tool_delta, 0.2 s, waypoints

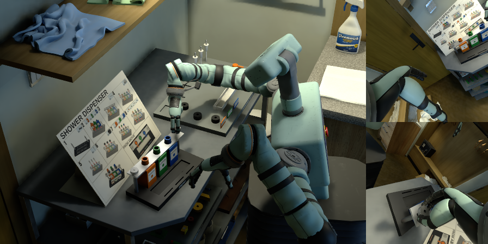R -47 1196 1507, 0 100 0, -17 0 -99, 19, tips 13 25 104, 21 57 105, 5 57 105. L 56 1015 1031, 0 100 0, 99 0 -15, 81, tips 13 10 103, 18 -89 104, 3 -90 105. Base. Camera 1329, -1 61 79, 100 2 0

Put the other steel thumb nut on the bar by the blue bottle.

R500500507500500500485t501510497i499494499m500494498 L500500500 B500500500
